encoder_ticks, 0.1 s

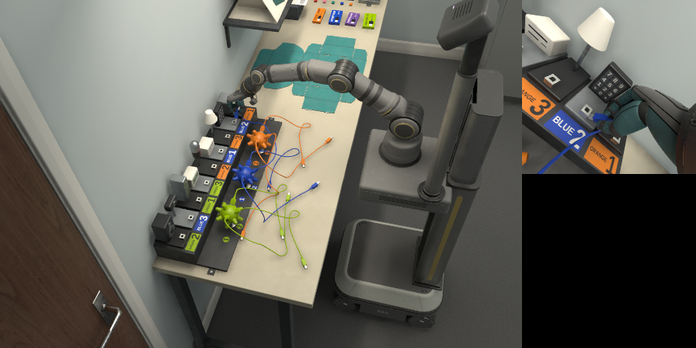R joints 2 51 -8 61 23 33 -19, 686 -43 112, 0 6 -100, 100 -1 0, 2, tips 14 29 104, 13 50 105, 6 38 54. Torso joints 573. Base. Camera 105 1312 1491, 23 -60 -77, -96 -27 -7
2076,2628,1952,2744,2306,2425,1829,2,14,29,104,13,50,105,6,38,54,573,0,0,2048

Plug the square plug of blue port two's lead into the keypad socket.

2068,2620,1947,2747,2303,2428,1838,0,14,35,103,14,44,104,6,37,55,573,0,0,2048
